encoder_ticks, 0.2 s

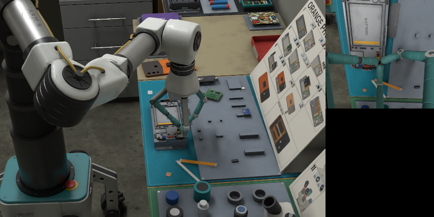R joints 49 59 -76 124 59 -84 90, 439 -243 14, 0 0 -100, 91 -42 0, 7, tips 0 -10 166, 9 4 168, -9 5 168. Torso joints 389. Base. Camera 343 -1325 958, 3 78 -62, 100 -5 0
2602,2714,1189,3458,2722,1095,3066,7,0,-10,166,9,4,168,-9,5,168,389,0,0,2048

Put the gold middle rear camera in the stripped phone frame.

2593,2714,1188,3455,2717,1098,3089,0,0,-6,165,4,1,165,-5,3,166,389,0,0,2048
